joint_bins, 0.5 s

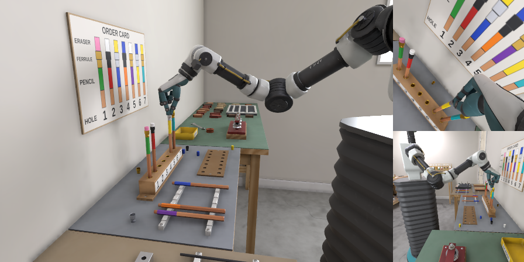R joints 27 45 93 40 -81 8, 523 -490 1086, 3 -2 -100, 99 -13 4, 0, tips 14 43 124, 16 52 126, 6 44 67, -10 41 59, -22 41 54. Torso joints 439. Base. Camera 612 414 1254, -20 -95 -26, -98 21 -1

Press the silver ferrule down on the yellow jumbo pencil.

132 131 132 130 121 130 0 128 128 129 128 128 128 128 128 128 129 129 129 128 128 128 128 128 128 128
